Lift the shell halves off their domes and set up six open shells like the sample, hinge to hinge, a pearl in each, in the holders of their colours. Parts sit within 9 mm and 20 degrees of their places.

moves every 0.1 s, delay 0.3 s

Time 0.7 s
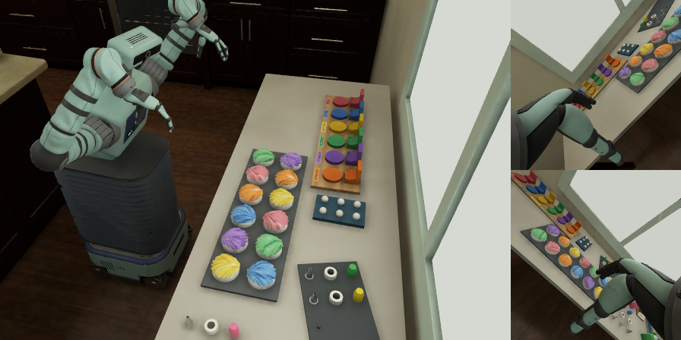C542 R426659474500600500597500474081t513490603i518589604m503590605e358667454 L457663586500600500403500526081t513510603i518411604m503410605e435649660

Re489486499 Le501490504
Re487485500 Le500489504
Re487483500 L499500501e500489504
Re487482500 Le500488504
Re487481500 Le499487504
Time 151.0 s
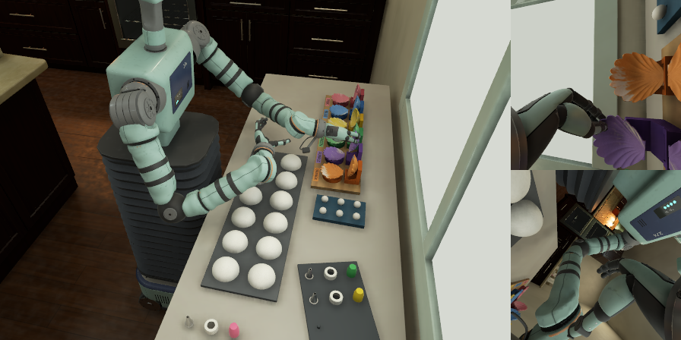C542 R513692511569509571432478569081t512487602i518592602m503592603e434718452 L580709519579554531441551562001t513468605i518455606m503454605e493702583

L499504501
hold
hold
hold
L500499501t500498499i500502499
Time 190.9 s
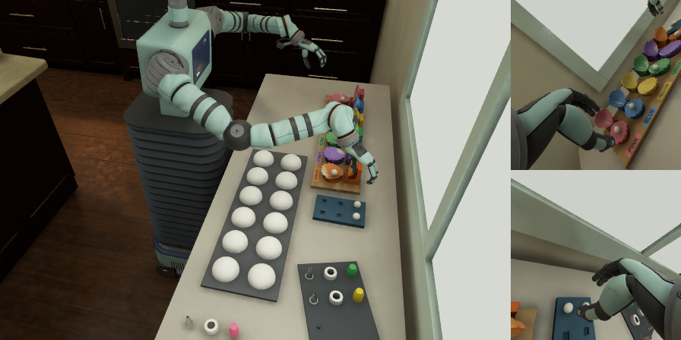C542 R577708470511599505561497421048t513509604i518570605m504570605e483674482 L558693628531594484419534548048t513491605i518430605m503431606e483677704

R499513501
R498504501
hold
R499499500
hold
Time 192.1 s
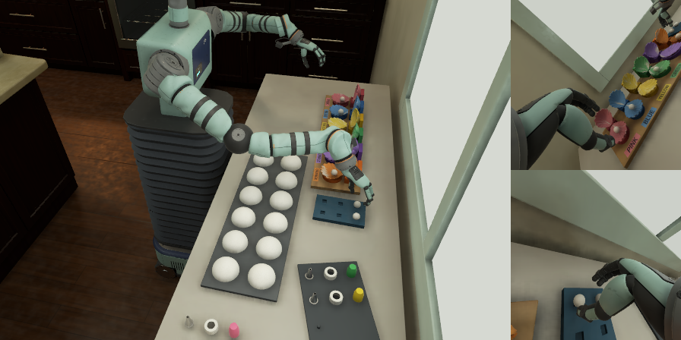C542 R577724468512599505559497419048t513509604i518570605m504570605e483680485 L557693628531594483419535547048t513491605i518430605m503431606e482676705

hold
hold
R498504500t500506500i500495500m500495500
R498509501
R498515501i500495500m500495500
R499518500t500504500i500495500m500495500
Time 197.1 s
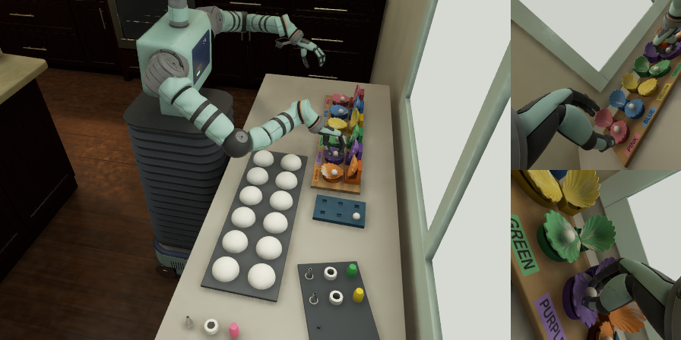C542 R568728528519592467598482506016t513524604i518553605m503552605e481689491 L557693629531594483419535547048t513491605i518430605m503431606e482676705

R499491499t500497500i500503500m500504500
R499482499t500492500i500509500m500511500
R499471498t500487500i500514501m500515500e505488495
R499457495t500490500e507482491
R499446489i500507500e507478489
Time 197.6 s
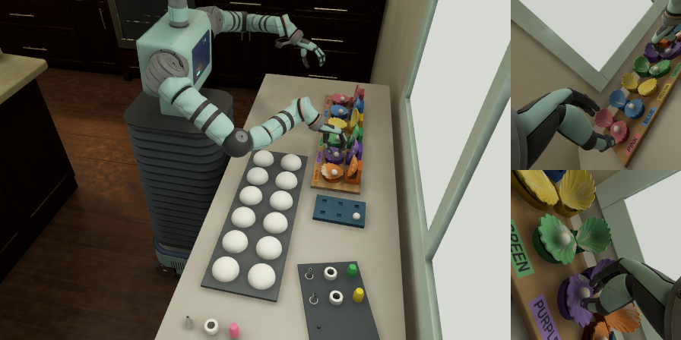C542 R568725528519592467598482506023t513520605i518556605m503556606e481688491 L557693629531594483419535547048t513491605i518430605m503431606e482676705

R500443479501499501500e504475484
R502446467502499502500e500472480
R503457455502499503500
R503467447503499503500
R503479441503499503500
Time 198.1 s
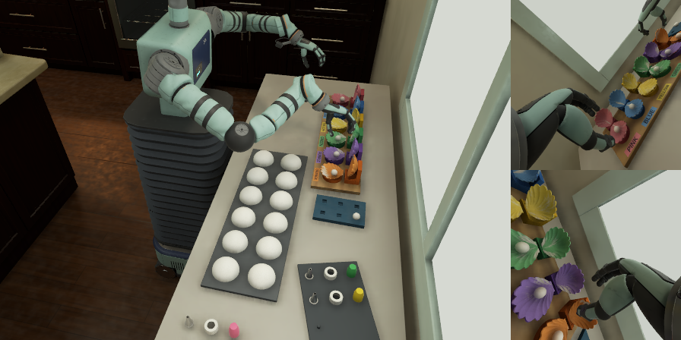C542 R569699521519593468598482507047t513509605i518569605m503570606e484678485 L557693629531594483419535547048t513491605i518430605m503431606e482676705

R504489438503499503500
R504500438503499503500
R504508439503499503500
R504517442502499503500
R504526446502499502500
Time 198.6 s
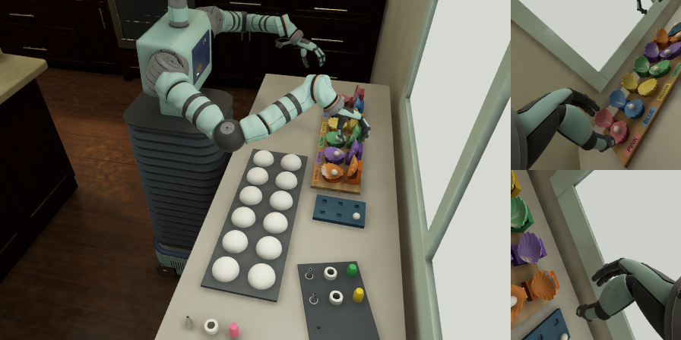C542 R571687491514596474599488508048t513509605i518569605m503570606e477667472 L557693629531594483419535547048t513491605i518430605m503431606e481676705

R503537455502499502500
R502546464
R501550476500500501500
R500549488
R499537496500500500500
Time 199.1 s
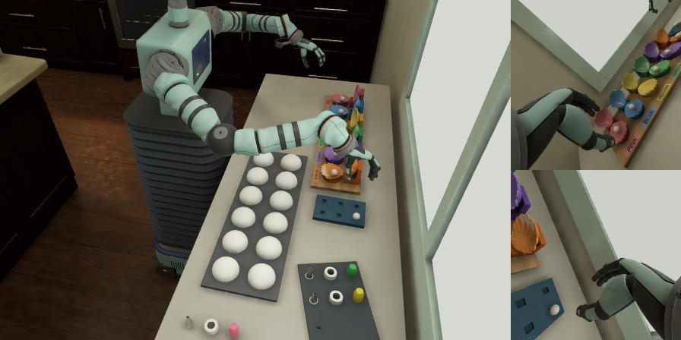C542 R573702462509597480599493510048t513509605i518569605m503570606e473668469 L557693628531594483419535547048t513491605i518430605m503431606e482676705

R498524500
R499512501
R499504501
hold
hold
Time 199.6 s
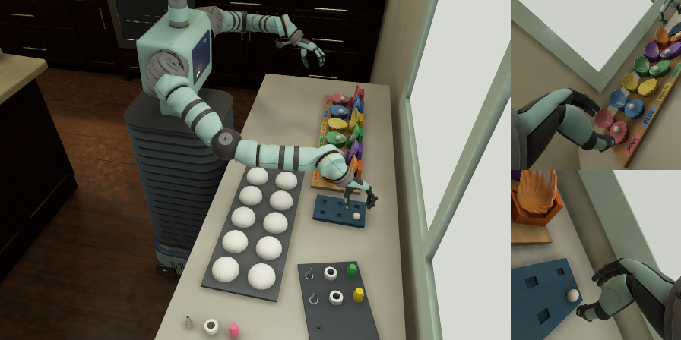C542 R573723456508598480599494510048t513509605i518569605m503570606e475676474 L557693629531594483419535547048t513491605i518430605m503431606e482676705

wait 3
R498499501
hold
R499498501
R499498501
hold
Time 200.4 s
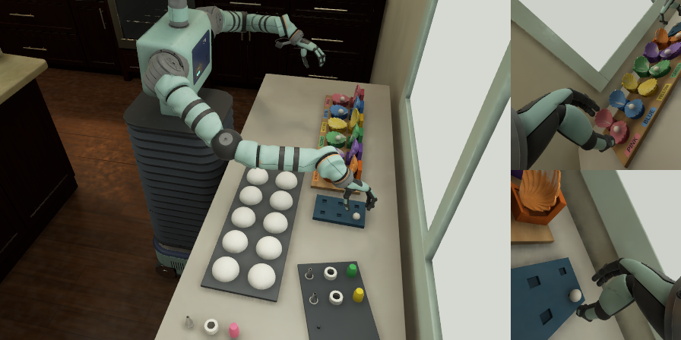C542 R574724456508598480599494510048t513509605i518569605m503570606e475677474 L557693629531594483419535547048t513491605i518430605m503431606e482676705

R499499500t499503500i500497500m500497500
R499503500t499506500i500495500m500495500
R498509501i500495500m500495500
R498516501t500505500i500495500m500494500
R499519501500499500500t500504500i500495500m500494500
R499513501t500504500i500495500m500494500
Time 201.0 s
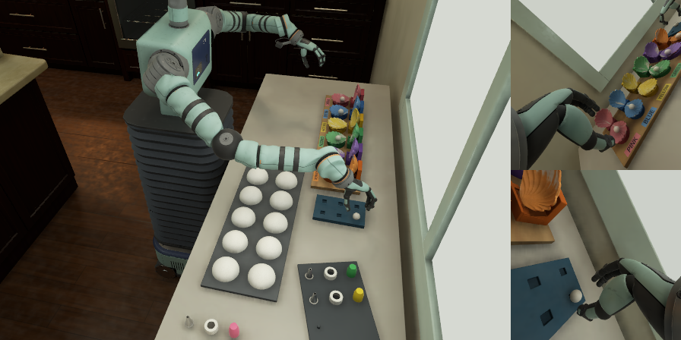C542 R574725457508598480599494510043t513511605i518567605m503567606e475677475 L557693629531594483419535547048t513491605i518430605m503431606e482676705

R499506500t500504500i500495500m500494500
Rt500504500i500495500m500494500
Rt500505500i500495500m500494500
Rt500505500i500495500m500494500
Rt500505500i500495500m500494500
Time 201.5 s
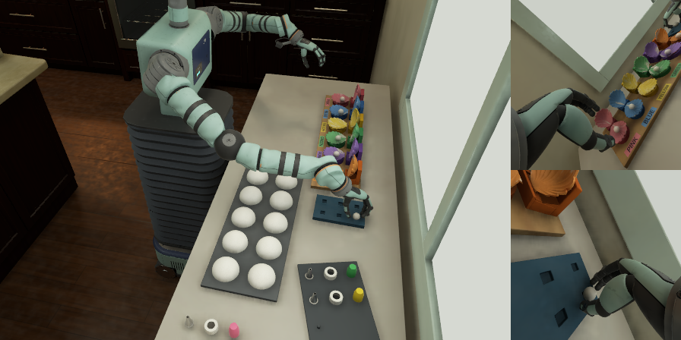C542 R574733457508598480599494511028t513518605i518559605m503559606e477679478 L557693629531594483419535547048t513491605i518430605m503431606e482676705

Rt500505500i500495500m500499499
Rt500501500i500498500m500498499
R498497500t500505498i500498499m500497498
R498493500
R498485501t500507498i500497499m500496499
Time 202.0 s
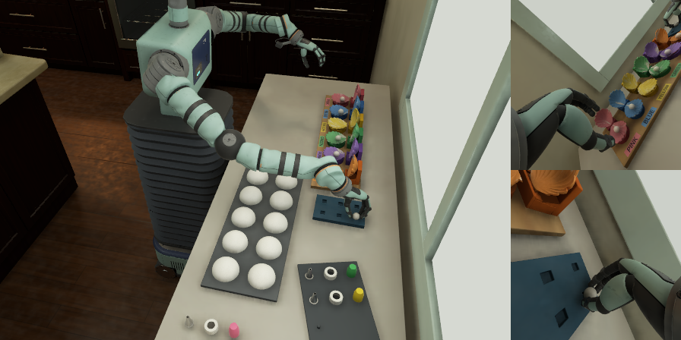C542 R574733457508598480599494511017t513523605i518553606m503552606e477679478 L557693629531594483419535547048t513491605i518430605m503431606e482676705

R498476504t500506499
R499464515500499499500 L498499497
R500457529499497499500 L498499494
R500462542499495499500 L498500491
R500469551499494498500e502495498 L498500489
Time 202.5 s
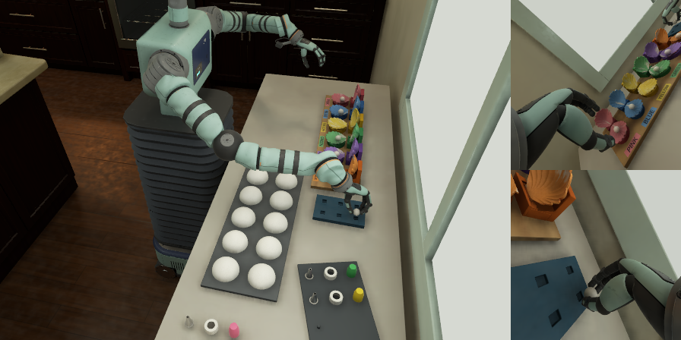C542 R574727458508598480599494511015t513524604i518552605m503551606e475678475 L557693628531594483419535547048t513491605i518430605m503431606e482676705

R500477557498494498500 L498501489500499501500
R500482560498494499500 L498500488
R501485561499493499500 L497501487
R500489561499493498500 L497501487
R500492562498493498500 L497500487
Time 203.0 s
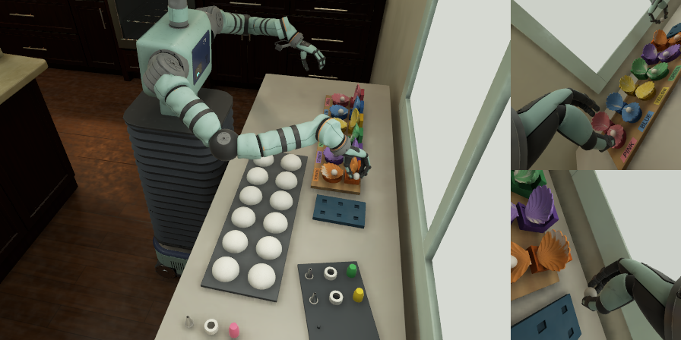C542 R574709481513597478598491519015t513524604i518552605m503551606e474675472 L557694624530594484418534546048t513491605i518430605m503431606e485679702

R500493562498493498500 L497500487
R500496562499493498500 L498501487
R501499562499493498500 L498501487
R500502561499493498500 L497501487
R500503561498494498500 L497501487
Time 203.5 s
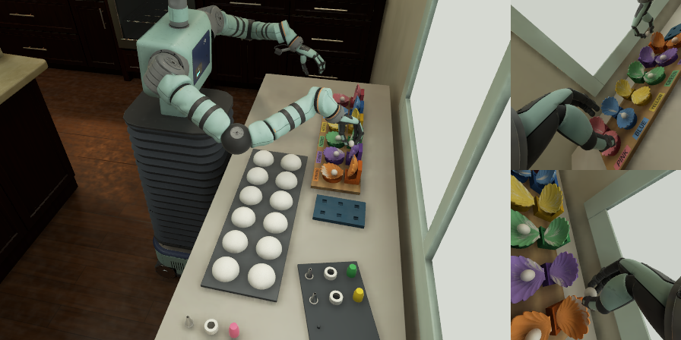C542 R576704516519595476594489532015t513524604i518552605m503551606e482677483 L556695616530594484418534546048t513491605i518430605m503431606e490683697

R500507560498494498500 L497500487
R500511560499493498500 L497500487
R500518557498493498500 L498501487
R500525552498494498500e506502539 L498501488
R499533539499496498500e501505533 L498500491
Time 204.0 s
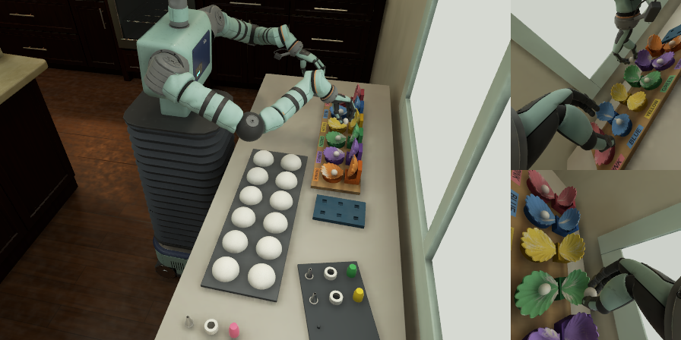C542 R577706550525594475589487544015t513524604i518552605m503551606e491679502 L555696609530594484418534546048t513491605i518430605m503431606e494687691

R499537525500497499500e497509526 L498499494
R498531512e497508516 L498498496
R498521502
R499511499
R499504498
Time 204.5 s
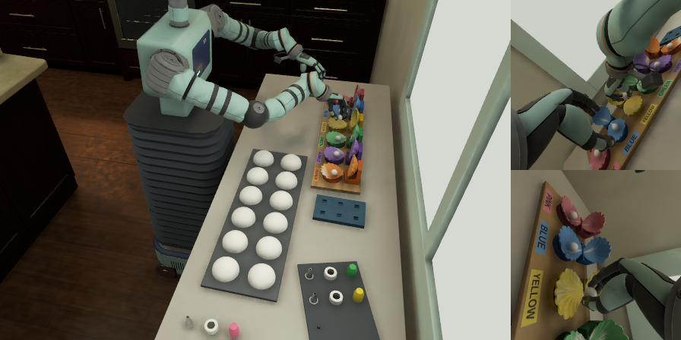C542 R578722576530592475584487553014t513524604i518552605m503551606e494682521 L555697604530594484418534546048t513491605i518430605m503431606e496689687

hold
hold
hold
hold
hold
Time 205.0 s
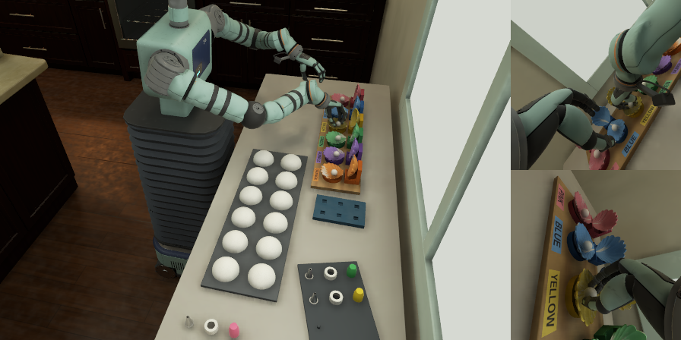C542 R578729576530592476584487553014t513524604i518552605m503551606e493684523 L554697604530594484418534546048t513491605i518430605m503431606e496689687

R499498498
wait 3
R498498499t500502500i500499500m500499500
R498497499t500501500i500499500m500499500
R499495499t500499500i500501500m500501500
R499494499t500498500i500502500m500502500
R498495500t500498500i500503500m500503500
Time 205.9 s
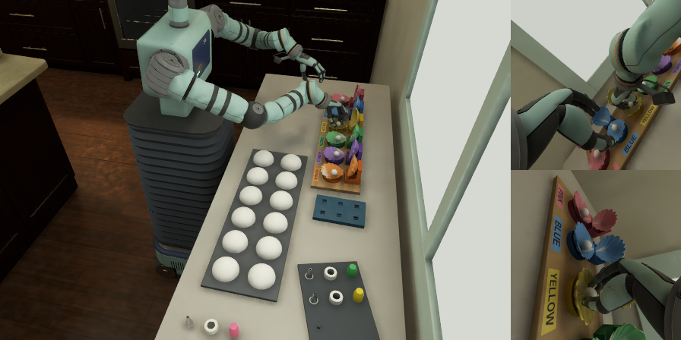C542 R578729576530592476584487553015t513524605i518552605m503551606e493684523 L555697604530594484418534546048t513491605i518430605m503431606e496689687

R498494500t500497500i500503500m500503500
R498487499t500492500i500509500m500510500
R497479499t500488500i500514500m500514500
R492468501t500489500i500513500m500513499
R485459502
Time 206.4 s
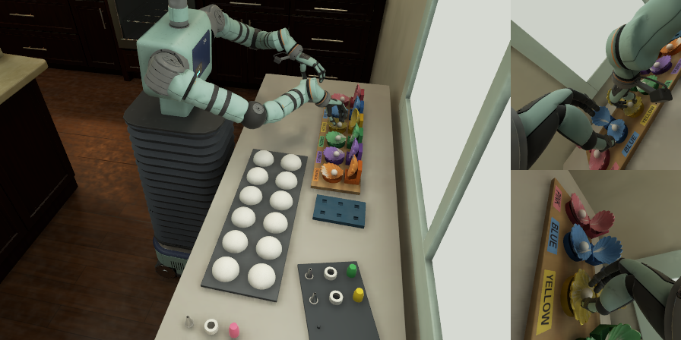C542 R578726576530592476584487553022t513521605i518555605m503555606e493684522 L555697604530594484418534546048t513491605i518430605m503431606e496689687

R477458504
R473462505t500499500i499501500
R475471504e501497494
R480480503
R487489502
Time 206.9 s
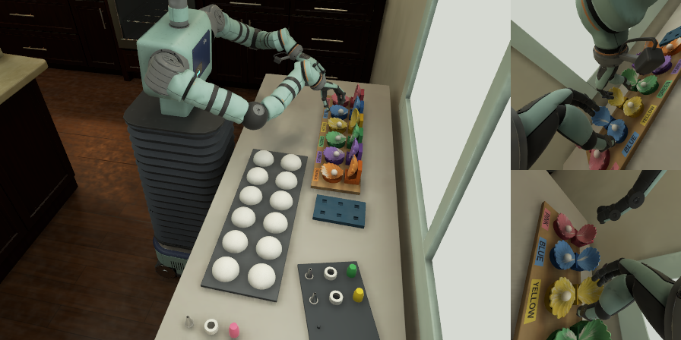C542 R571707578530592476584486553048t513509605i518569605m503569605e494681518 L555697604530594484418534546048t513491605i518430605m503431606e496689687

R493495501
hold
R498498499
hold
hold
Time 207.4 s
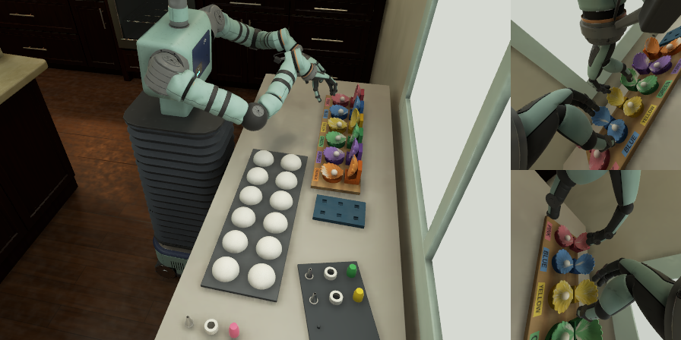C542 R564700579530592476584486553048t512509605i517569605m503569605e494681516 L555697604530594484418534546048t513491605i518430605m503431606e496689687

hold
hold
hold
hold
hold
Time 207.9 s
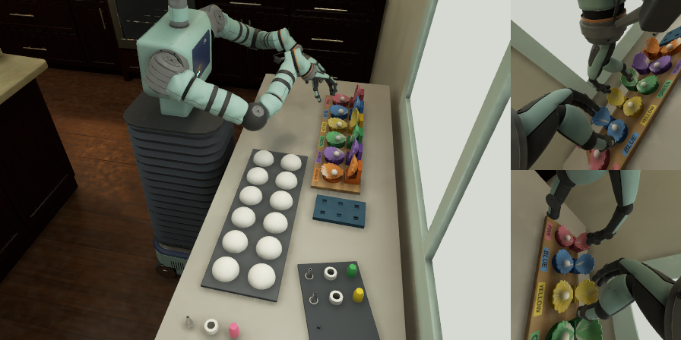C542 R563700579530592476584487553048t512509605i517569605m503569605e494681516 L554697604530594484418534546048t513491605i518430605m503431606e496689687

hold
hold
hold
hold
hold
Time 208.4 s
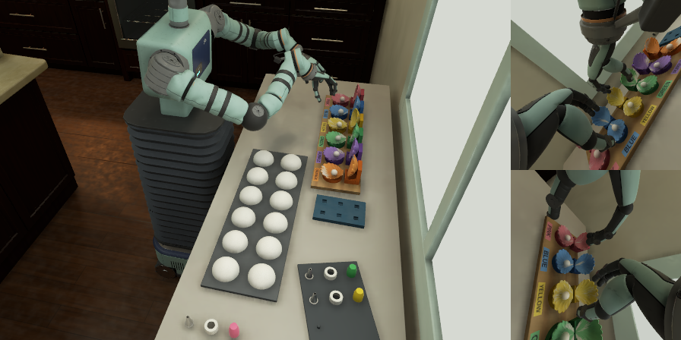C542 R563700579530592476584487553048t512509605i517569605m503569605e494681516 L555697604530594484418534546048t513491605i518430605m503431606e496689687

done
